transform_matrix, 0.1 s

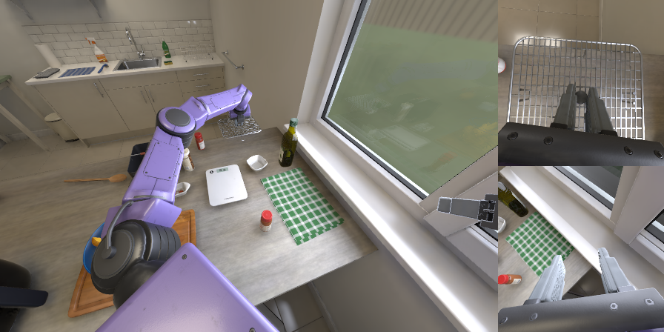R 482 -166 370, 60 24 -77, 37 -93 0, 50. L 683 569 176, 32 38 -87, 76 -65 0, 18. Base. Head 38 46. Camera 115 51 644, 54 43 -72, 62 -78 0
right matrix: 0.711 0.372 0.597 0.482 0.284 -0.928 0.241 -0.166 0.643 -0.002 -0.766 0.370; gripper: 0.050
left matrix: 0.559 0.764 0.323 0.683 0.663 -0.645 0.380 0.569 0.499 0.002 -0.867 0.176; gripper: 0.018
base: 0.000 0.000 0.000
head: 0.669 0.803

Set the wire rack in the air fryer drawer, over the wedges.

right matrix: 0.710 0.372 0.598 0.481 0.283 -0.928 0.241 -0.167 0.644 -0.002 -0.765 0.370
left matrix: 0.559 0.764 0.323 0.669 0.663 -0.645 0.380 0.562 0.498 0.002 -0.867 0.223; gripper: 0.001
head: 0.668 0.803
